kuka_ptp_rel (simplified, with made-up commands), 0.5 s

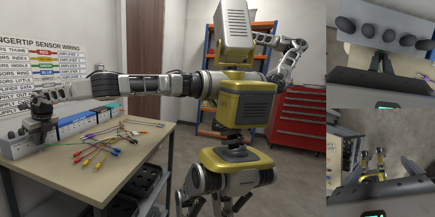R joints 151 47 -108 114 -42 101 -115, 290 -181 352, 0 0 -100, 0 -100 0, 110. L joints 85 116 -103 61 100 -56 0, 117 802 51, 19 28 -94, 84 -55 0, 12. Torso joints 373. Base. Camera -596 425 388, 94 -20 -27, -20 -98 4

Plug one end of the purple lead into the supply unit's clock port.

R: PTP_REL {A1 0.06, A2 0.29, A3 -0.01, A4 0.14, A5 -0.03, A6 0.07, A7 -0.06}
L: PTP_REL {A1 -0.80, A2 1.36, A3 1.09, A4 2.13, A5 -0.57, A6 -0.50, A7 0.73}
L: GRIP(26.8)
SET_base({forward 0.2, left 0.4, turn_left -0.04})
